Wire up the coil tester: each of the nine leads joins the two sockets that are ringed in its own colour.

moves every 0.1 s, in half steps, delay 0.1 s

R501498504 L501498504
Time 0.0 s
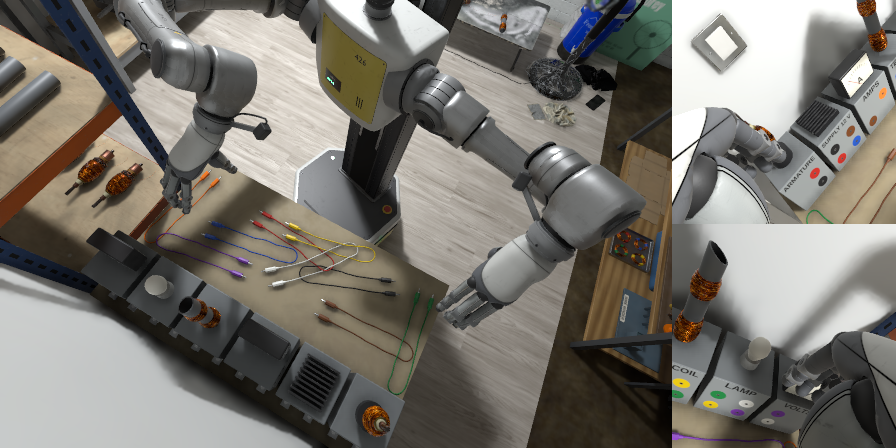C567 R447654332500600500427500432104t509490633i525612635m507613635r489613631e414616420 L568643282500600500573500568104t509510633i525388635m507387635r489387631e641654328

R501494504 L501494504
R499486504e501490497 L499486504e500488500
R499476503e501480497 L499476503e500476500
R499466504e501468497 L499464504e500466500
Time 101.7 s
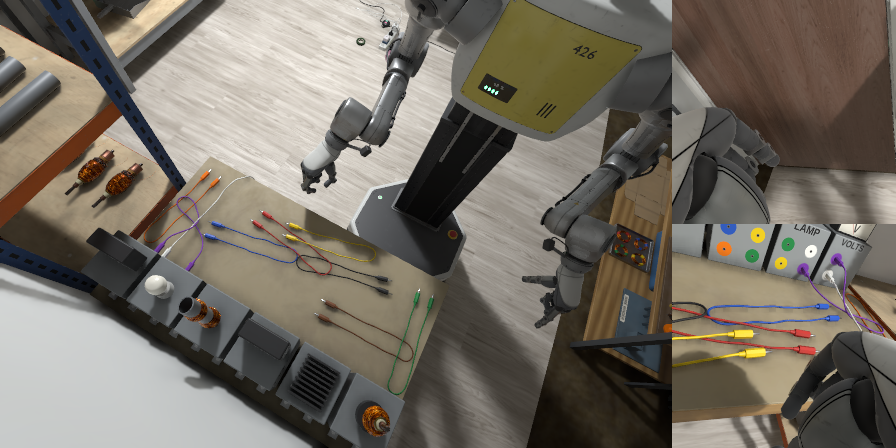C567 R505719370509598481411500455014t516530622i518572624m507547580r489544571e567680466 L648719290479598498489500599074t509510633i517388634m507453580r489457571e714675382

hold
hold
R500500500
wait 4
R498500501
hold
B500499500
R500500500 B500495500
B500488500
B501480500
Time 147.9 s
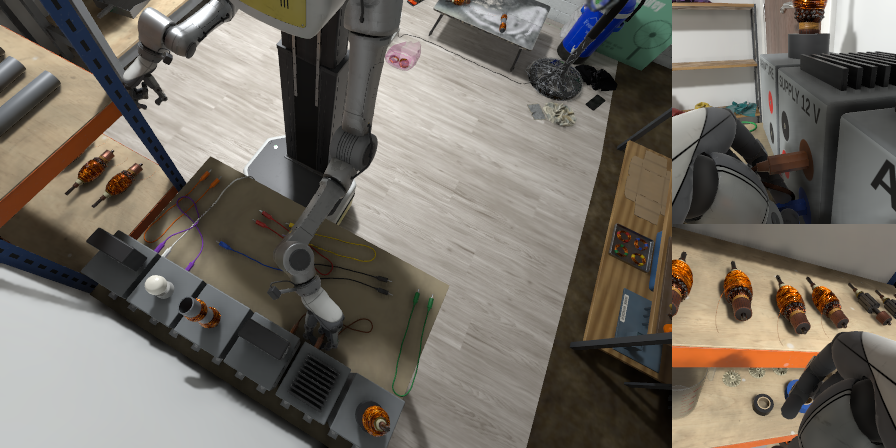C567 R372719438509598481410500456014t516530622i518572624m507547580r489544571e435680533 L506723262488579439413521544000t518461622i519439623m507451567r489453560e525686383

L500498500t499508500i499491500m500500508r500503510
Lt498510500i498489501m500500505
Lt498511501i498488502m500500502r500502506
Lt499505500i498491501m500500502
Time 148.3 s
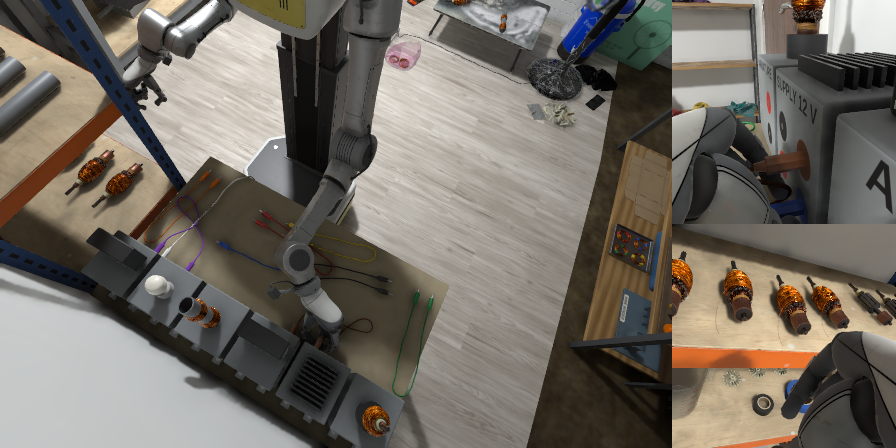C567 R371719438509598481410500456014t516530622i518572624m507547580r489544571e435680533 L505723262488578439413521544010t517468622i518431623m507452575r489456570e526686383

L501498504t500501500m500500502
L502498506t500499500m500500504
L508496516t500499500
L517492530i500500501
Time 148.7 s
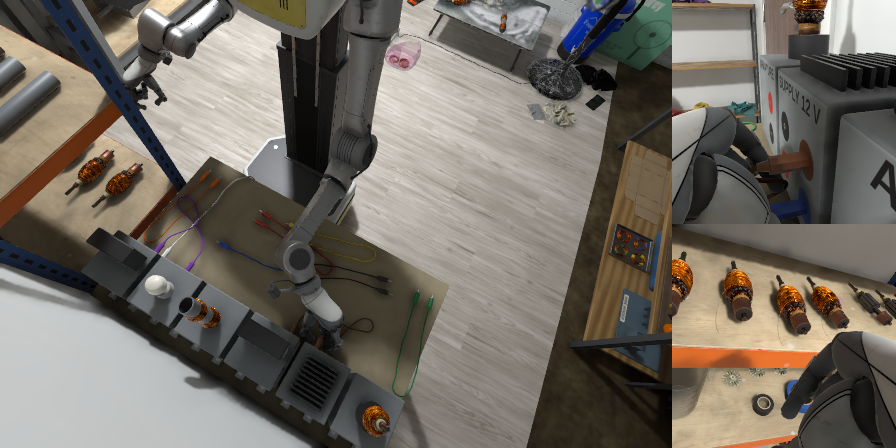C567 R372719438509598481410500456014t516530622i518572624m507547580r489544571e435680533 L506723263488578439413521544016t516471622i517425623m507453579r489457571e526686384

L527482546i500502500
L531468559i500504500e536518553
L530448568500502500500e540518558
L525434570503506501500e540514558
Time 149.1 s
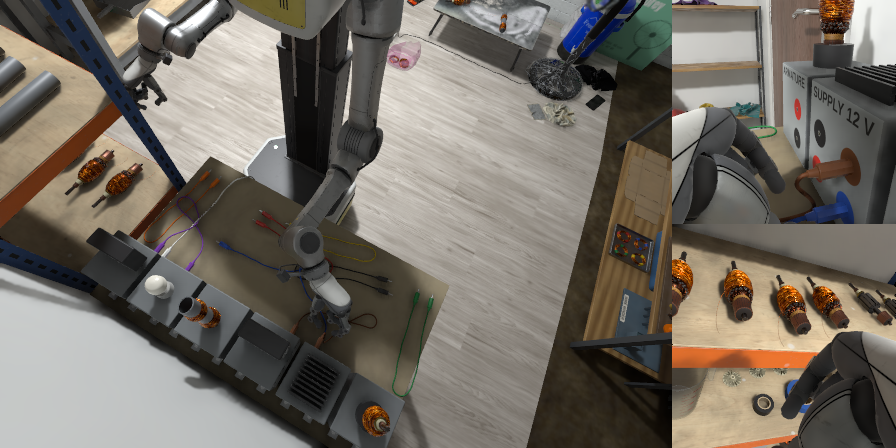C567 R372719438509598481410500456014t516530622i518572624m507547580r489544571e436680533 L511718272487578439413521545014t516470622i517427624m507453580r489457571e531689392

L505436562504516505500i500501500e535510551
L486446551505524507500e533506539
L475464538506524506500e528502524
L474476528506522506500
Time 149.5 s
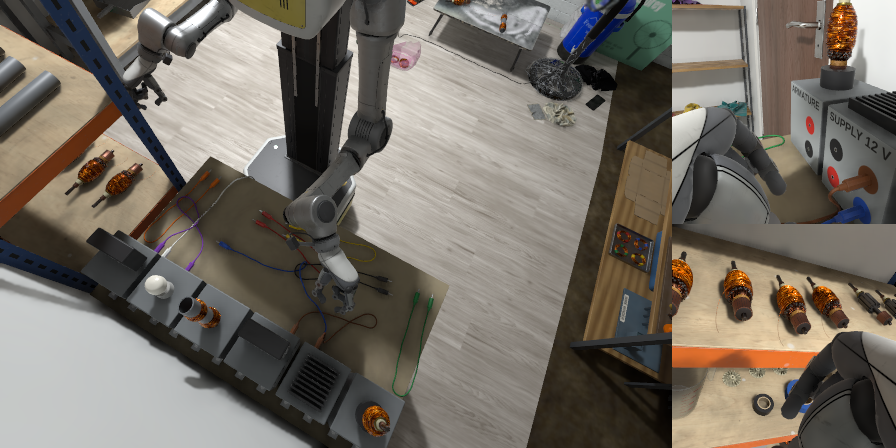C567 R372719438509598481410500456014t516530622i518572624m507547580r489544571e435680533 L511707284478580444418516555014t516470622i518428624m507453580r489457571e538691403

L471482525506524506500
L466480529506528504500
L452480538506538504500
L442484546508546504500e547492507
